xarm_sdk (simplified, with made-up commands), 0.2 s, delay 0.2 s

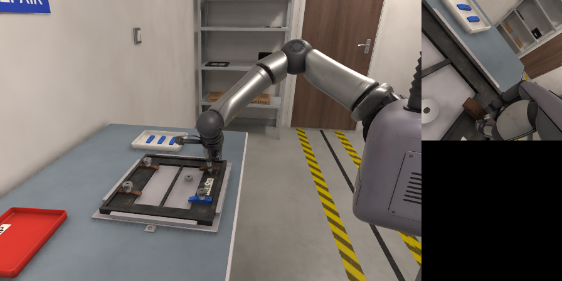R 517 -150 32, 0 0 -100, 27 -96 0, 4, tips 13 26 104, 13 50 106, 6 36 57, -9 34 51. Base. Camera 178 555 458, 40 -83 -40, -90 -44 0
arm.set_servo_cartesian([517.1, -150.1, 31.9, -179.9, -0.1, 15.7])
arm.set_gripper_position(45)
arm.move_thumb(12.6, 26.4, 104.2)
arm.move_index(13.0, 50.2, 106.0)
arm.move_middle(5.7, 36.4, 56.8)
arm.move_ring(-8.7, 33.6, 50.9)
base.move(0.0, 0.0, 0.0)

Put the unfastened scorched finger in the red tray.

arm.set_servo_cartesian([516.3, -149.5, 68.5, -179.9, -0.1, 15.7])
arm.set_gripper_position(0)
arm.move_thumb(13.4, 35.4, 102.0)
arm.move_index(14.9, 38.7, 102.3)
arm.move_middle(5.8, 36.6, 53.8)
arm.move_ring(-8.7, 34.7, 48.3)
